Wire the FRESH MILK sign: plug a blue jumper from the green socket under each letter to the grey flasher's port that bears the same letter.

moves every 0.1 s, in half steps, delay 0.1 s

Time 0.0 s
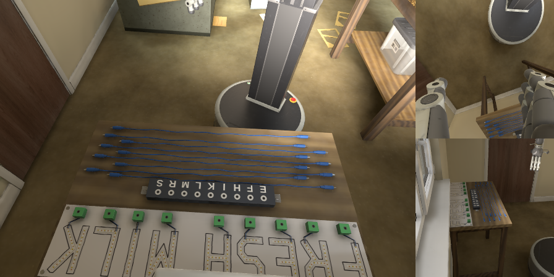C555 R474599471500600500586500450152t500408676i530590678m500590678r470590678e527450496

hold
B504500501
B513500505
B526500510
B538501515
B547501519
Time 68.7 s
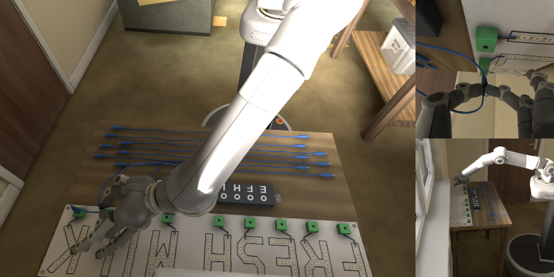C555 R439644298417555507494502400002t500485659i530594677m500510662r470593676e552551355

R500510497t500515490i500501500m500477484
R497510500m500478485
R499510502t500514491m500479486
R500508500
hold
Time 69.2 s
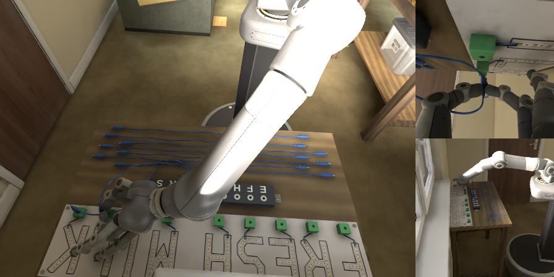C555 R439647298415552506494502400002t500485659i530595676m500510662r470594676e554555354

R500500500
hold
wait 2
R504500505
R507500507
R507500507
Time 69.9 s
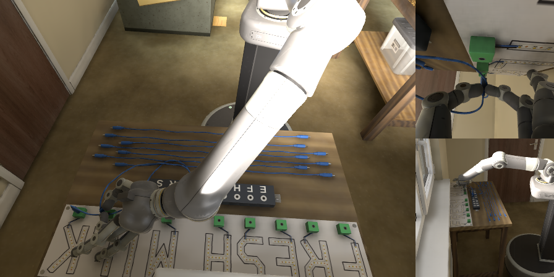C555 R440647298415552506494502400002t500485659i530595676m500510662r470594676e555555354

R507500507
R509500509
R509500509
R509500509
R507500507
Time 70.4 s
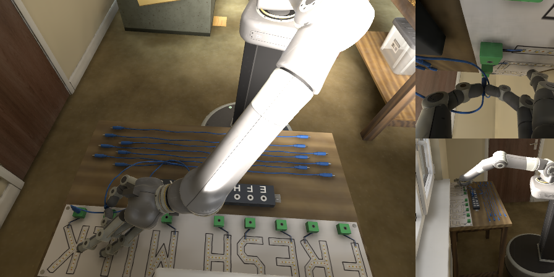C555 R442647300415552506494501400002t500485659i530595676m500510662r470594676e557553354

R504500505
hold
R495500497
R490500490
R490500490
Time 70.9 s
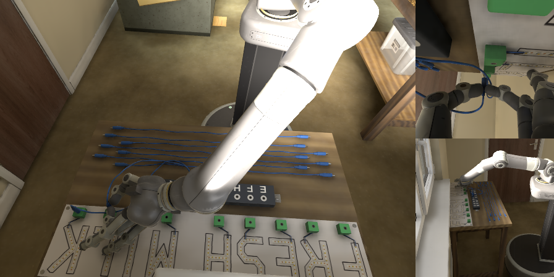C555 R442647301415552506494502400002t500485659i530595676m500510662r470594676e557554354

R493500493
R496500495
hold
hold
hold
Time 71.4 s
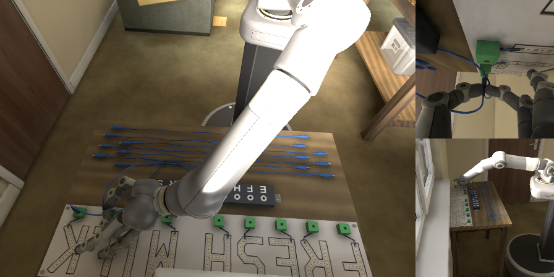C555 R440647299415552506494502400002t500485659i530595676m500510662r470594676e555555354

R500500503499500492500
R501500506499500484500
R499496509t500515491m500477485
R503498510501500496500t500513491m500479486
R505500511
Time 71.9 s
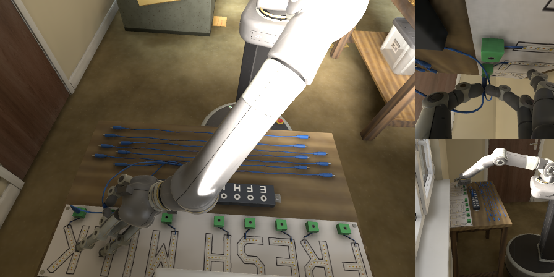C555 R441647301419558506494502400002t500485659i530595676m500510662r470594676e552549355

R502500514
R501500513
R501500508
R502500504
hold
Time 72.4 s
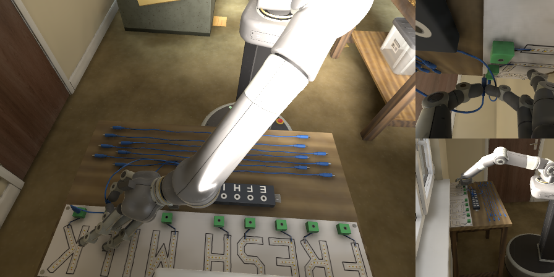C555 R442647303419558506494502400002t500485659i530595676m500510662r470594676e554548355

R499496494
R498496489
R496498485
R496502485
R496502488
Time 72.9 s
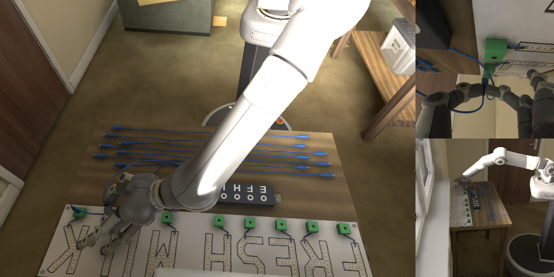C555 R441646301419558506494502400002t500485659i530595676m500510662r470594676e553549355

R497502490
hold
R501500498
hold
hold
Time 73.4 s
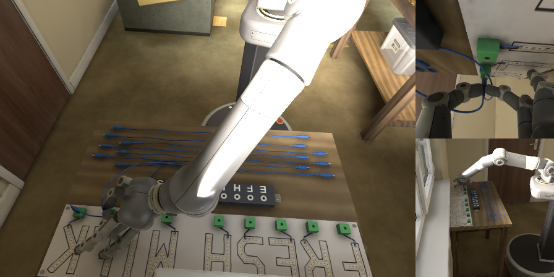C555 R441647299419558506494502400002t500485659i530595676m500510662r470594676e551550355

R500500500498500499500
hold
R500500500498500499500
hold
R500502500
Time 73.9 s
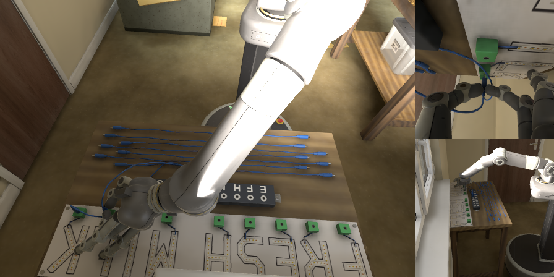C555 R441647299419559506494501400002t500485659i530595676m500510662r470594676e551550355

hold
R500504500
R500504500
R500506500t500515491m500477485
Rt500517489m500474482
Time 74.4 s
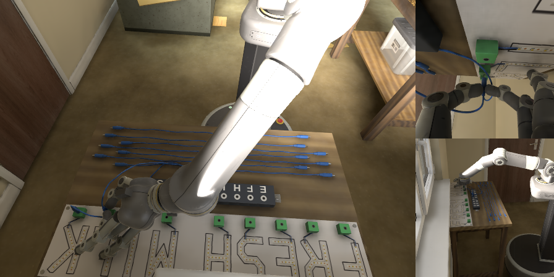C555 R441647299419559506494501400002t500485659i530595676m500510662r470594676e551550355

R500506500t500519487m500471478
R500508500t500521485m500468475
Rt500523483m500465471
R500508500t500525481m500462468
R500510500
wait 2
R500512500
hold
R500512500
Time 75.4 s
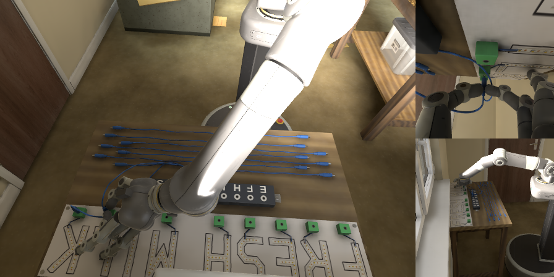C555 R441648299419559506494501400002t500485659i530595676m500510662r470594676e551551355

hold
R502512501
R500514500
hold
hold
hold
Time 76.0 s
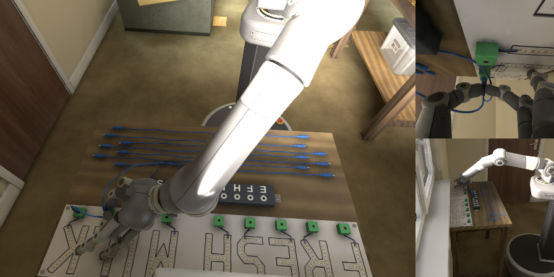C555 R441648299419558505494501400002t500485659i530595676m500510662r470594676e551551355

R502508501t500523483i500503498m500465471r500503499
R502502501t500513490i500514492m500480484r500514493
R500500500t500500497i500524486m500499495r500523486
R500498500t500496499i500521487m500507498r500522486
R497492500t500495499i500516489m500508499r500516489
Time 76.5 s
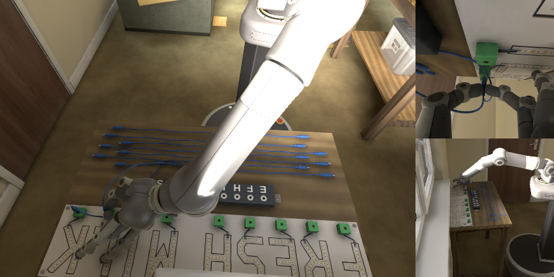C555 R441648299419559506494501400003t500484658i530612667m500511660r470610668e551551355

R494488501t500495500i500507494m500508501r500511492
R489492502t500498500i500508493m500503501r500506495
R484498501i500505496
R489500502i500504496
Rr500503497
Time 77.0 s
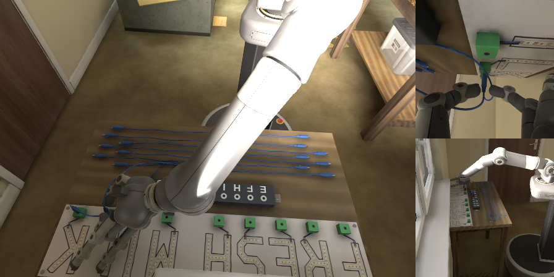C555 R439647299419559506494501400015t500480658i530623659m500518660r470623659e550550355

R500500500r500503497
hold
Rt500504500m500495500r500502498
R501498498t500505500
R503496500m500495500
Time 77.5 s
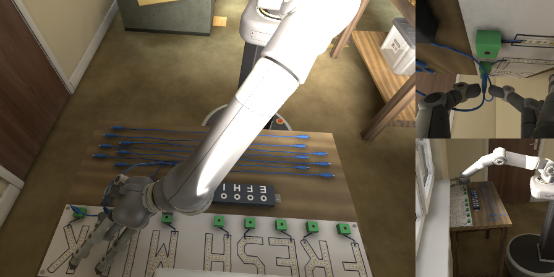C555 R438647299419559506494501400009t500483658i530625657m500515660r470622660e549550355

R503498500t500504500m500495500
R500502500t500501500m500495500
R500504500t500503498i500499501m500493496
R500506500t500513492i500495505m500479486r500499500
R499508502t500521486i500493506m500468475r500496503
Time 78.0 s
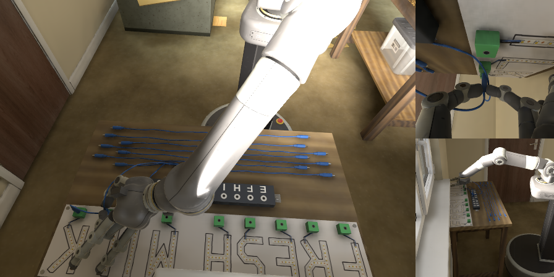C555 R439647299419559505494501400002t500485657i530624658m500511660r470621661e549550355

R497510500t500523484i500493506m500466472r500493506
R497512500i500492506m500467473r500494504
R497514500t500521486i500492506m500467474r500496503
R499518502i500492506r500496503
R500520500i500492505m500467475r500494504
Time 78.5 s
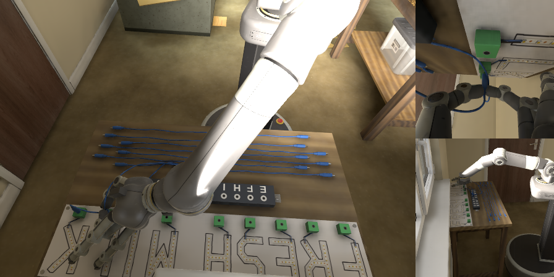C555 R438647299419559505494500400000t500487656i530612667m500510658r470611668e549551355

R500524500i500492505r500497502
R500526500i500492505
Ri500492504r500499501
hold
hold
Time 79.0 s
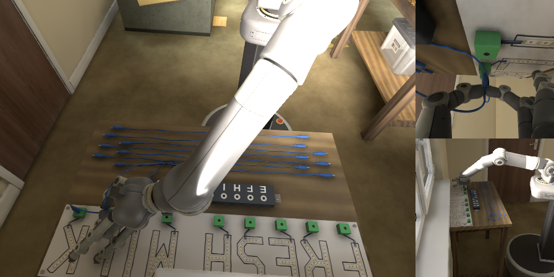C555 R438647299419559505494500400000t500487656i530600674m500510658r470607671e549551355

R496526502i500495502r500501499
R495528504
R496528502
R499524502i500498501r500497501
R499524502
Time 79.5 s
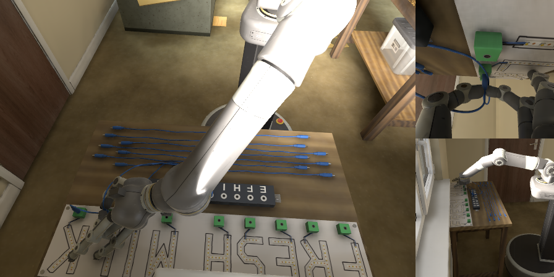C555 R437648299419559505494500400000t500487655i530595676m500510658r470607670e548552355

Rr500495503
Rr500494503
hold
R500522500t500520488m500467476
R500514500t500513492i500508496m500476484r500506497
